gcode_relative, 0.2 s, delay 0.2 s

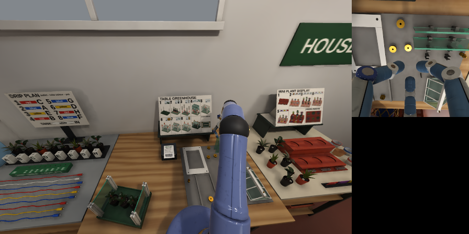R 590 -230 204, -1 0 -100, -48 -88 0, 23, tips 0 -20 146, 17 10 146, -17 9 146. Base. Camera 28 142 805, 81 -8 -58, -10 -100 0

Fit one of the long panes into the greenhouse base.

G91 G1 X1.2 Y-1.6 Z0.1 A0.2 B0.0 C-0.1 S22.5
